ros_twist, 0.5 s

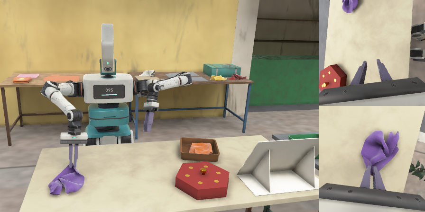R 630 -221 860, 14 -9 -99, 7 -99 10, 10. L 441 200 951, 36 -21 -91, -92 -20 -32, 38. Base. Camera 2008 -117 1606, -93 23 -30, 23 97 4

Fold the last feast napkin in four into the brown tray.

right_twist: {linear: {x: -0.007, y: 0.006, z: 0.011}, angular: {x: 0.01, y: 0.01, z: 0.00}}
right_gripper: {position: 0.005}
left_twist: {linear: {x: 0.000, y: 0.000, z: 0.000}, angular: {x: 0.00, y: 0.00, z: 0.00}}
left_gripper: {position: 0.038}
cmd_vel: {linear: {x: 0.000, y: 0.000}, angular: {z: 0.000}}
